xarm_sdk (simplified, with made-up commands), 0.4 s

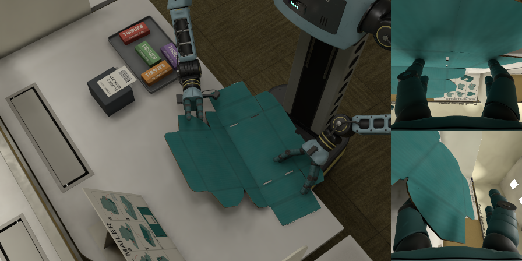R 512 -93 854, 68 73 0, 0 0 100, 112, tips 19 -64 131, 19 66 131, -19 66 131, -19 -66 131. L 400 221 778, 77 -18 -61, 22 97 0, 112, tips 18 64 132, 19 -66 131, -19 -66 131, -19 66 131. Base. Camera 1100 489 2316, -35 -34 -87, -68 73 -2
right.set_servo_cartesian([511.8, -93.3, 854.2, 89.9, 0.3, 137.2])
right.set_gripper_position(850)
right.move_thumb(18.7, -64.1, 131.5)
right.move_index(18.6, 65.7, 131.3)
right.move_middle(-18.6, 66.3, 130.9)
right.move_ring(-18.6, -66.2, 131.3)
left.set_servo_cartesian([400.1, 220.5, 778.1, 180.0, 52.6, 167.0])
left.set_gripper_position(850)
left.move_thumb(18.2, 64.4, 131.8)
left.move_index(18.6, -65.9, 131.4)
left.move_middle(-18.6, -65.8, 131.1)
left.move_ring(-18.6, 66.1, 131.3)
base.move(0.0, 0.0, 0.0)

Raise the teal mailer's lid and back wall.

right.set_servo_cartesian([515.3, -93.9, 852.2, 89.9, 0.1, 136.3])
right.set_gripper_position(849)
right.move_thumb(18.2, -66.1, 130.9)
right.move_middle(-18.6, 66.4, 130.8)
right.move_ring(-18.6, -66.5, 131.2)
left.set_servo_cartesian([402.2, 219.0, 768.1, 180.3, 52.4, 167.7])
left.set_gripper_position(754)
left.move_thumb(23.3, 57.4, 133.8)
left.move_index(18.6, -58.9, 134.0)
left.move_middle(-18.6, -66.1, 131.0)
left.move_ring(-18.6, 66.0, 131.3)
base.move(0.0, 0.1, 0.0)
